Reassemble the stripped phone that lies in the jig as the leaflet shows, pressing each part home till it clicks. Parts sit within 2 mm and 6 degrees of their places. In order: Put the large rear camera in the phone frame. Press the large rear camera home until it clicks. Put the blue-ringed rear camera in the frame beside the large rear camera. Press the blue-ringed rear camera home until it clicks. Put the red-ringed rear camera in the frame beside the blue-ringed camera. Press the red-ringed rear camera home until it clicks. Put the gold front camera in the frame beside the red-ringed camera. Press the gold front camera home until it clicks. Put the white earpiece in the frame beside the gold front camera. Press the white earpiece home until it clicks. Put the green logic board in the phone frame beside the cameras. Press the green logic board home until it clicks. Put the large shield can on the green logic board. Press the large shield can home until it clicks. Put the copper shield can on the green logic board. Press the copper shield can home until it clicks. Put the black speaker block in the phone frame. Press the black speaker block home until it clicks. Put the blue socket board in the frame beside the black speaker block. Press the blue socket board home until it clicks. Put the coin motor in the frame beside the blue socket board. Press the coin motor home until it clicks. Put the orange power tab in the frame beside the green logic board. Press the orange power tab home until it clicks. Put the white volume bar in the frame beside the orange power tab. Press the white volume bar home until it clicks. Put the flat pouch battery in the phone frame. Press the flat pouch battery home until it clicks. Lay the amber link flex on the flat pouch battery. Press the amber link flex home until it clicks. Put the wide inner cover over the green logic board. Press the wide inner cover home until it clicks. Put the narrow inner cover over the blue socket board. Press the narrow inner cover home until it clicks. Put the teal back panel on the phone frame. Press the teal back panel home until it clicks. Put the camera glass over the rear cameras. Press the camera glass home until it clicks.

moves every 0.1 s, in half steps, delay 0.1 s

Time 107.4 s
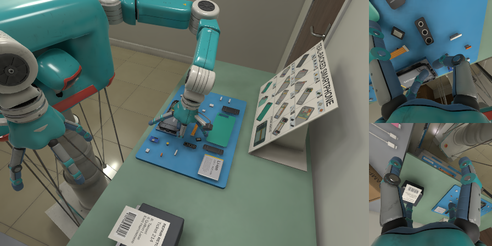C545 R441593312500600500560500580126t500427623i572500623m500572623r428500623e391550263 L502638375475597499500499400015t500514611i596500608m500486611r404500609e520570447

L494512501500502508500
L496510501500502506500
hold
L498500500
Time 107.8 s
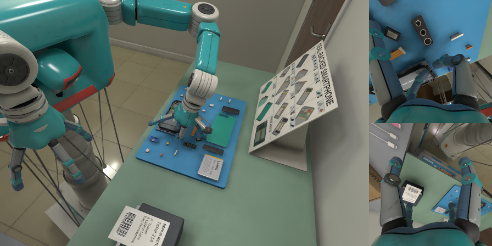C545 R441593312500600500560500580126t500427623i572500623m500572623r428500623e391550263 L501641375469595500499499400015t500514611i596500608m500486611r404500609e520572446

L489500499e500494494
L479498497
L474496494i499500501
L476498496
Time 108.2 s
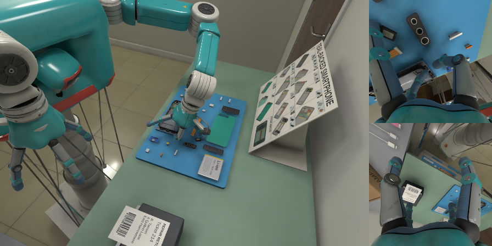C545 R441593312500600500560500580126t500427623i572500623m500572623r428500623e391550263 L498641375469595500499499400015t500514611i597500608m500486611r404500609e520571445

L481498497
L485498500
L492494500
L500490502
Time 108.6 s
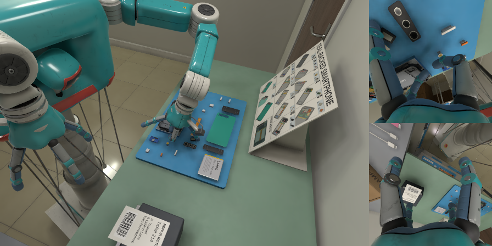C545 R441593312500600500560500580126t500427623i572500623m500572623r428500623e391550263 L494641374469595500499499400015t500514611i597500608m500486611r404500609e520571444

L502486501
L502482501
L500486500
L498492500
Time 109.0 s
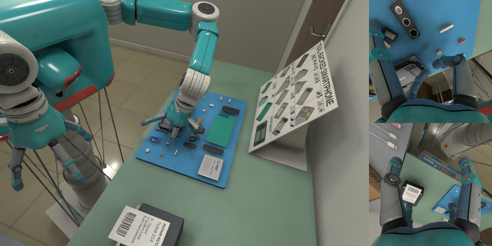C545 R441593312500600500560500580126t500427623i572500623m500572623r428500623e391550263 L495638374469595500499499400015t500514611i596500608m500486611r404500609e520570445

hold
hold
hold
L504492501500510498500
L508488500501520496500
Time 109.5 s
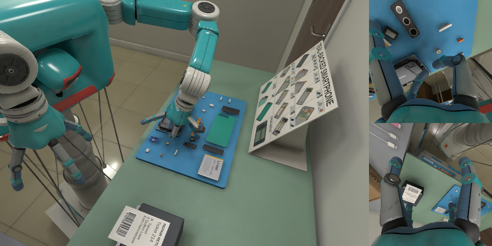C545 R441593312500600500560500580126t500427623i572500623m500572623r428500623e391550263 L495638374469595500498499400015t500514611i596500608m500486611r404500609e520570444

L510488499500528494500
L513494501498534492500
L515496500498536492500
L513496501498536492500
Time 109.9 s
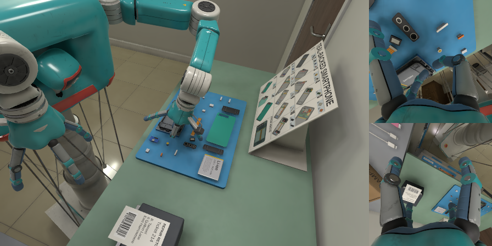C545 R441593312500600500560500580126t500427623i572500623m500572623r428500623e391550263 L498637374474596506476499403015t500514611i596500608m500486611r404500609e520568441

L513496501498536492500
L515498500498536492500
L515498500496536493500
L513498501496536493500
